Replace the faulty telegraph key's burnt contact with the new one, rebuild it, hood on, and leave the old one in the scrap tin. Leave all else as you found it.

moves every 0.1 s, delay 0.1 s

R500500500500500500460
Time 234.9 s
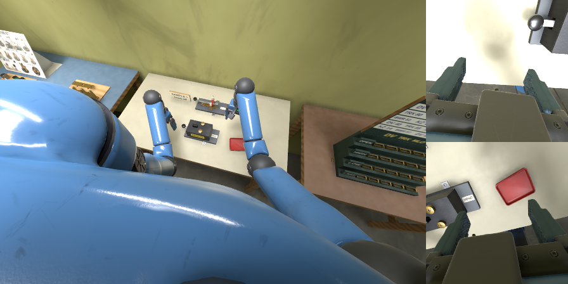C564 R532662364500600500592500462094e545627288 L432681367500600500593500463094e450647292

R498502497500502500460 L493500499
R495505493500505500460 L481501499
R491510487500509500461 L468502497
R487514483500513500500 L456503495
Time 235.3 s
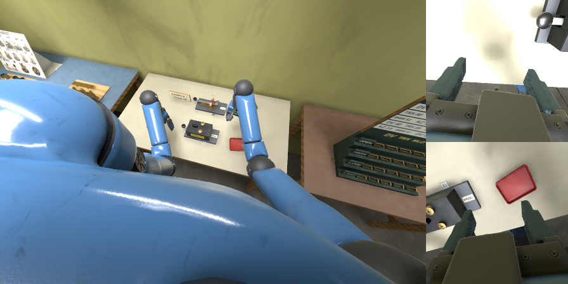C564 R531664362500600500590500457068e544628287 L426682366500600500593500463094e448646293

R485516480500515500500 L450503492
R485517478500516500500 L448503488
R487518478500516500500 L449503485
R488517478500516500500 L452503483
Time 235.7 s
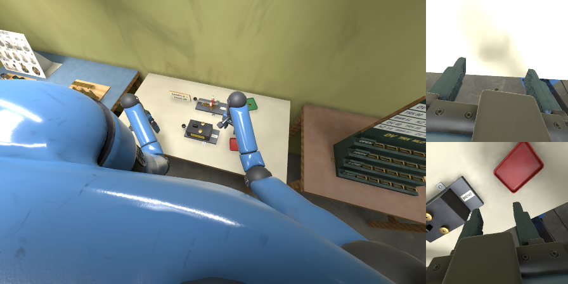C564 R525672353500600500578500437050e543634279 L404683362501600500593499463094e442645294

R488516478500515500500 L461503484
R489516479500515500500 L472502488
R492514483500512501500 L483501492
R494510488500508501500
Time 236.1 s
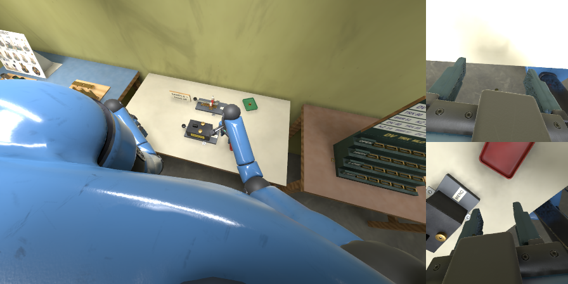C564 R519679343500600500561500421050e542639270 L388685356500600500593499463094e436644294

R497506493500505500500
hold
hold
hold
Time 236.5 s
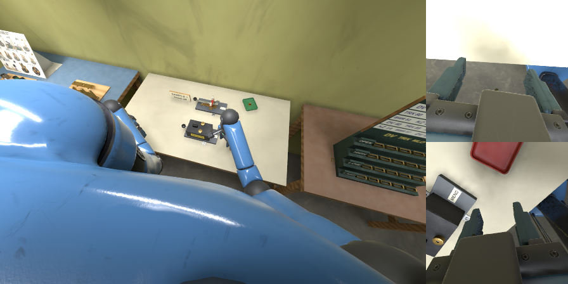C564 R518681341500600500556500417050e542641266 L387685356500600500593500463094e435644294

hold
B502500505
B507499516
B513497532
B519496546
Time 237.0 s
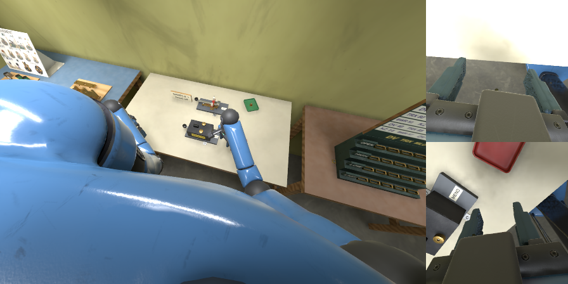C564 R518681341500600501556500417050e543641267 L388685356500600500593500463094e436644295

B524496557
B528496564
B529496567
B527497566
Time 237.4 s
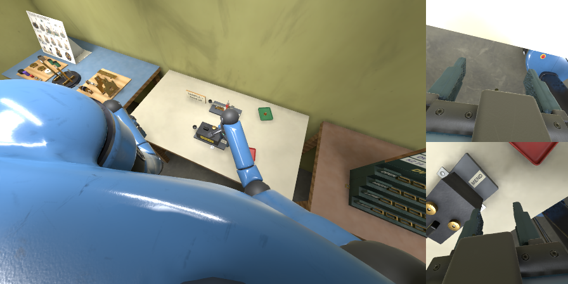C564 R518681341500600500556500417050e542641267 L387685356500600500593500463094e435644295

B524497560
B521497551
B516497539
B509498524
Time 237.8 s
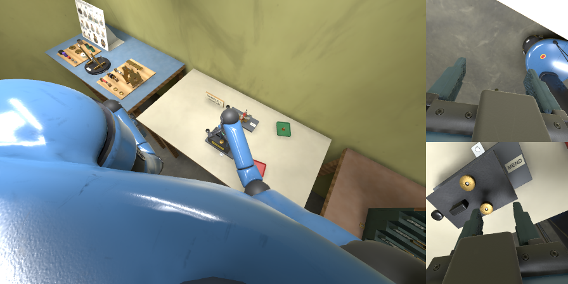C564 R518681340500600500556500417050e543641266 L388685355500600500593500463094e436644294

B503499509
hold
hold
R499499499
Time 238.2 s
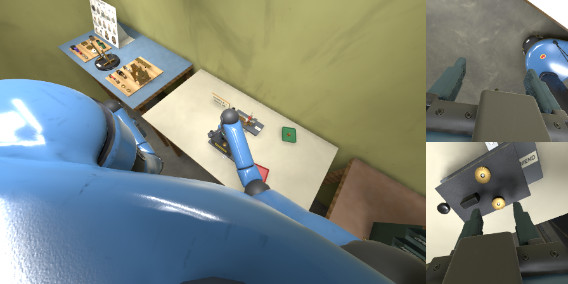C564 R518681341500600500556500417050e542641266 L388685356500600500593500463094e435644294

hold
hold
hold
hold
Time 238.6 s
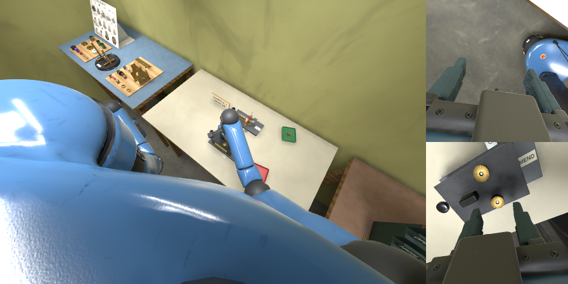C564 R518681341500600500556500417050e543641266 L388685356500600500593500463094e436644294

hold
R500499499
R500497500
R500497500500500500485
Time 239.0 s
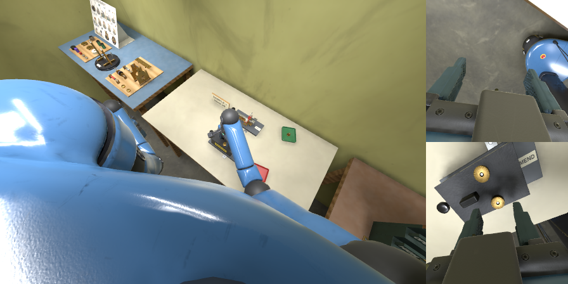C564 R518681341500600500556500417050e542641267 L388685356500600500593500463094e436644294

R501507499
R501519499
R501523499
R501520499
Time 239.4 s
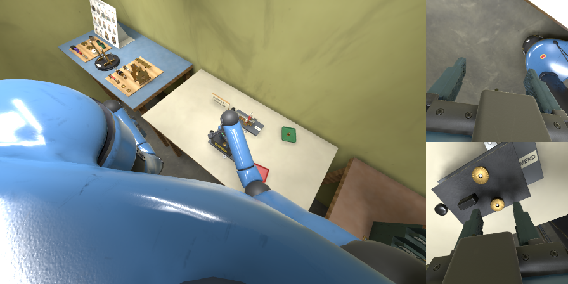C564 R518685340500600500556500417047e543641266 L388685356500600500593500463094e436644294

R500514499
R500508500
R500503500
hold
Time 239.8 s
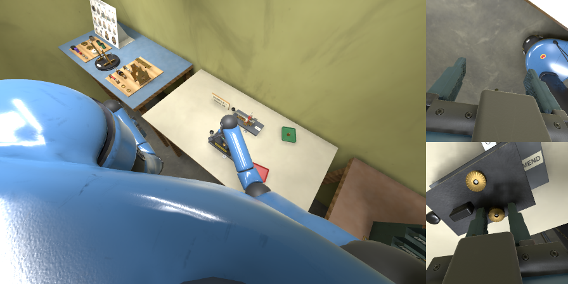C564 R518691340500600500556500417035e543642265 L388685356500600500593500463094e436644294

R500500500500500500465
hold
hold
R500499500
hold
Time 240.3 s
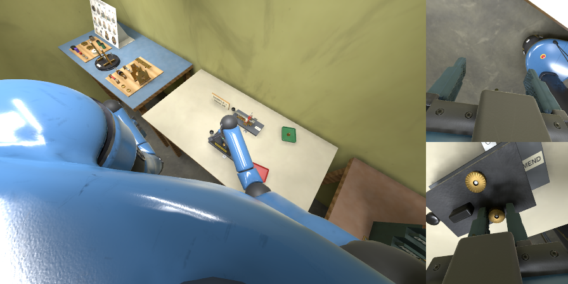C564 R518692340500600500556500417024e543642265 L388685356500600500593500463094e436644294

hold
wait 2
R500499499500479500500
R500499499500458500500
R500499499500451500500
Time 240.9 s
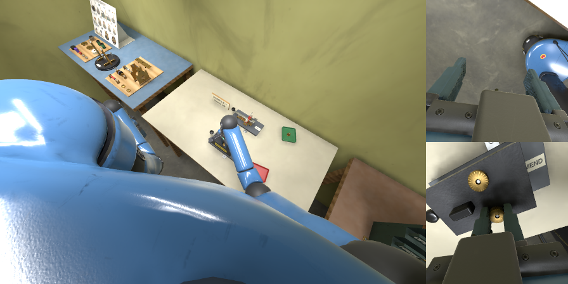C564 R518692340500600500566500425023e543642264 L388685356500600500593500463094e436644294

R500499499500450500500
R500499500500450500500
R500499500500451500500
R500499500500450500500
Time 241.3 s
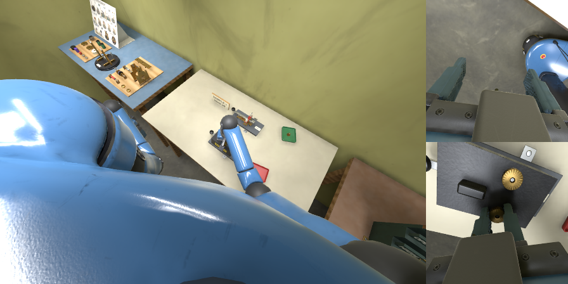C564 R518692340500600500600500492023e543642264 L388685356500600500593500463094e436644294

R500499500500450500500
R500499499500451500500
R500499499500450500500
R500499499500450500500
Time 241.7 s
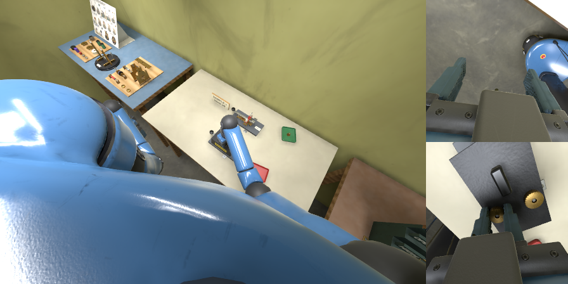C564 R518692340500600500578500563023e543642265 L388685356500600500593500463094e435644294

R499499499500450500500
R499499499500450500500
R499499499500450500500
R500499499500451500500
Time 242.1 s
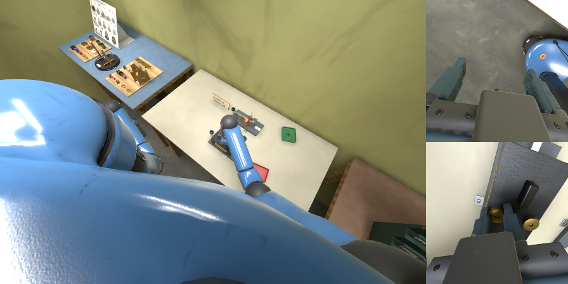C564 R518692340500600500512500599023e543641265 L388685356500600500593500463094e435644294

R500499499500450500500
R500499499500450500500
R500499499500451500500
R500499499500450500500
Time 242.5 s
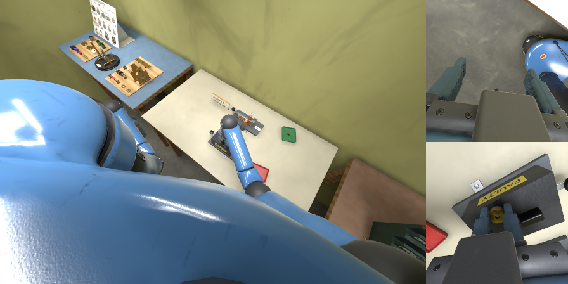C564 R518691340500600500440500580023e543641265 L388685356500600500593500463094e436644294

R500499499500450500500
R500499499500450500500
R500499499500454500511
R500499499500472500500
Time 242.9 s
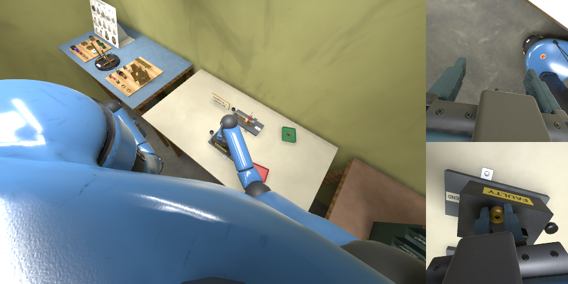C564 R518691340500600500401500515023e543641265 L388685356500600500593500463094e436644294

R500499499500490500500
hold
hold
hold
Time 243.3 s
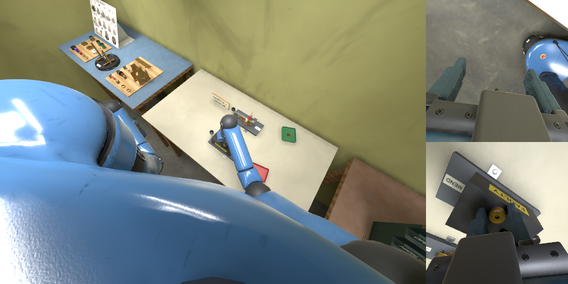C564 R518691340500600500401500490034e543641265 L388685356500600500593500463094e436644294

R500500500500524500500
R500500500500547500500
R500500500500553500500
R500499500500554500500
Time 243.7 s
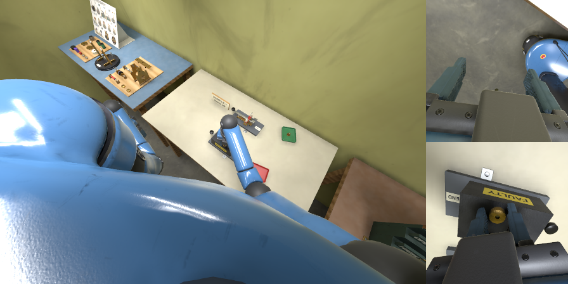C564 R518691340500600500406500535034e543641265 L388685356500600500593500463094e436644294

R500499500500555500500
R500500500500554499500
R500500500500554499500
R500500500500554500500
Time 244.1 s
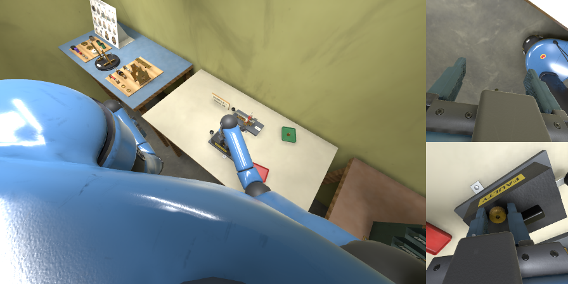C564 R518691340500600500463501593034e543641265 L388685356500600500593500463094e436644294

R500500499500554500500
R500500499500554500500
R500500500500554500500
R500500500500554500500
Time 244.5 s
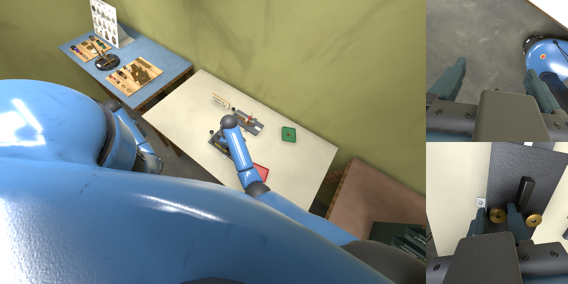C564 R518691340500600500544500590034e543641265 L388685356500600500593500463094e436644294

R500499500500554500500
R500499500500554500500
R500500500500554500500
R500500500500554500500
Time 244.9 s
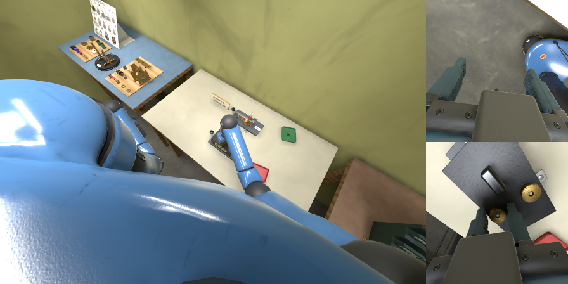C564 R518691340500600500596500528034e543641265 L388685356500600500593500463094e436644294

R500500499500554500500
R500500499500554500500
R500500500500554500500
R500500500500555500500
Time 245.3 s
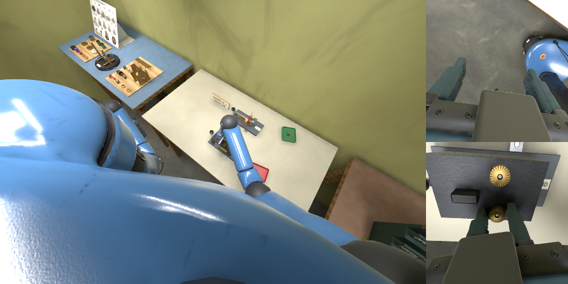C564 R518692340500600500585500447034e543641265 L388685356500600500593500463094e436644294

R500500500500555500500
R500500500500554500500
R500499500500554500500
R500499500500554500500
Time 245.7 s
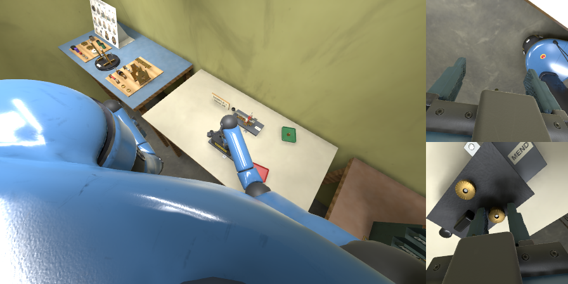C564 R518692340500600500517500402034e543641265 L388685356500600500593500463094e436644294

R500500500500554500500
R501500500500554500500
R501500500500554500500
R500500500500550500500
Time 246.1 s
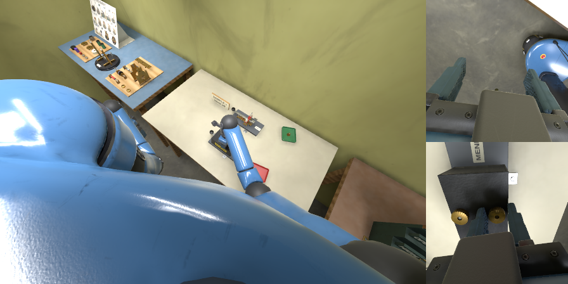C564 R518692340500600500439500421034e543641265 L388685356500600500593500463094e436644294

R500500500500531500500
hold
R500499499500502499500
R500499499500500499467
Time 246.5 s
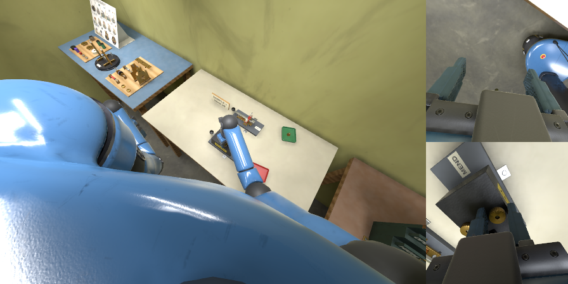C564 R518692340500600500414500450034e543641265 L388685356500600500593500463094e436644294

R500500500
hold
hold
hold
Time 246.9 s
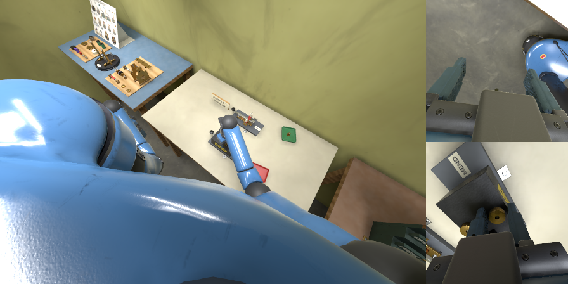C564 R518692340500600500414500449032e543641265 L388685356500600500593500463094e436644294

hold
hold
hold
R499499500500477501500
R499499500500454501500
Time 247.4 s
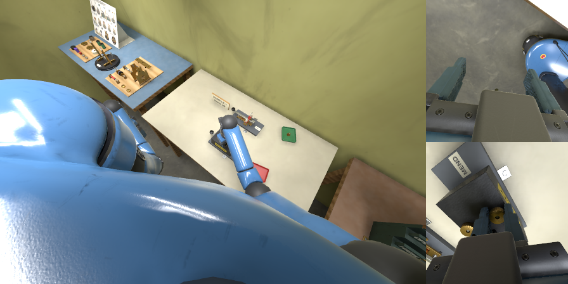C564 R518692340500600500416500445024e543641265 L388685356500600500593500463094e436644294

R499499500500447501500
R499499499500446501500
R499499499500445500500
R499499499499446500500
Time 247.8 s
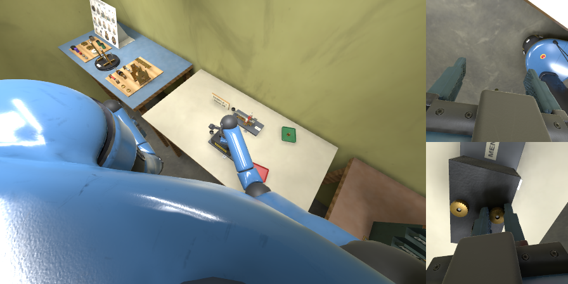C564 R518692340500600500483500401024e543642264 L388685356500600500593500463094e435644294

R499499499499446500500
R499499499500446500500
R499499499499446500500
R499499499499445500500
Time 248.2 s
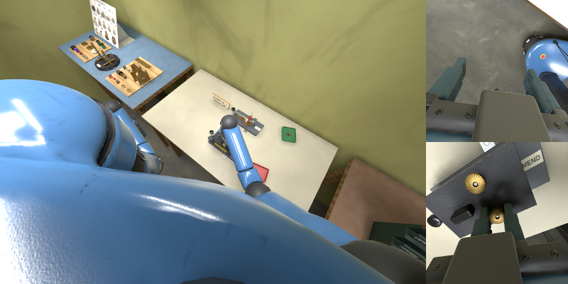C564 R518692340500600500561500421024e543641265 L388685356500600500593500463094e435644294

R499499499499445500500
R499499498499446500500
R500499498499446500500
R500499498499446500500
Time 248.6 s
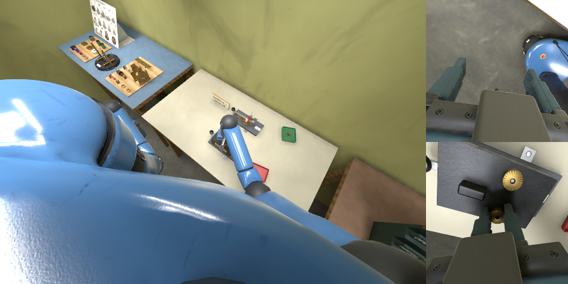C564 R518692340500600500600500493024e543641265 L388685356500600500593500463094e435644294

R500499498499446500500
R500499498500446500500
R500499498500446500500
R500499499499446500500
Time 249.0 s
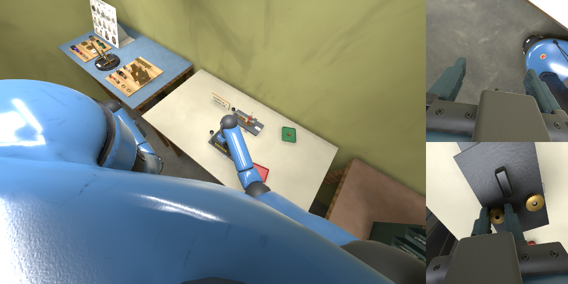C564 R518691340500600500579500561024e543641265 L388685356500600500593500463094e436644294

R500499499499446500500
R500499499500445500500
R500499499500445500500
R500499499500446500500
